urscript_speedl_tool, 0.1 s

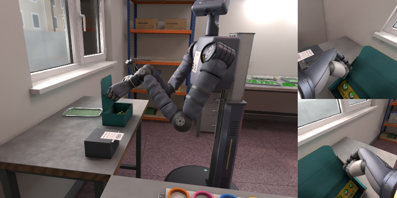R -178 300 1156, -68 69 -25, -34 1 94, 0, tips 18 41 123, 17 54 124, 6 45 63, -10 43 56, -22 42 51. L -204 299 981, -57 70 43, 60 0 80, 0, tips 18 -40 123, 17 -53 124, 7 -45 62, -10 -43 56, -22 -42 51. Base. Camera 467, 1 30 95, 100 -2 0

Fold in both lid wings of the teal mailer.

speedl(in_tool([-0.007, -0.013, 0.004, 0.00, 0.06, 0.02]), a=5) # right
rq_move(255) # right
set_thumb([0.000, 0.000, 0.000]) # right
set_index([0.000, 0.000, 0.000]) # right
set_middle([0.000, 0.000, 0.000]) # right
set_ring([0.000, 0.000, 0.000]) # right
set_little([0.000, 0.000, 0.000]) # right
speedl(in_tool([-0.010, 0.020, 0.005, 0.00, 0.03, -0.03]), a=5) # left
rq_move(255) # left
set_thumb([0.000, 0.000, 0.000]) # left
set_index([0.000, 0.000, 0.000]) # left
set_middle([0.000, 0.000, 0.000]) # left
set_ring([0.000, 0.000, 0.000]) # left
set_little([0.000, 0.000, 0.000]) # left
set_base([0.000, 0.000, 0.00])
